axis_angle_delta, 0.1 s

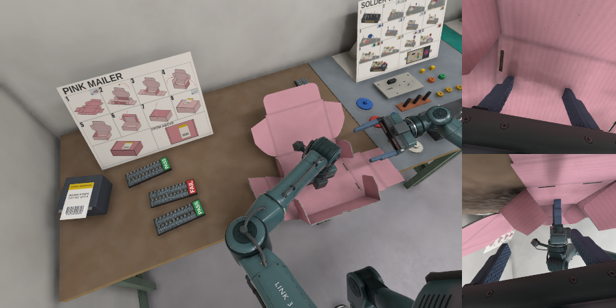R 509 -190 899, 12 95 -28, -98 8 -17, 97. L 475 15 815, -1 0 -100, -4 -100 0, 79. Base. Camera 228 334 1572, 51 -15 -85, -35 -94 -5

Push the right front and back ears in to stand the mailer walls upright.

right position: 0.5 1.9 -0.3; rotation: 0.37 0.93 -0.04 12.3; gripper: 11.0
left position: 0.0 0.1 -1.2; rotation: 0.46 0.88 0.12 0.5; gripper: 8.0
base: 0.0 0.0 0.0
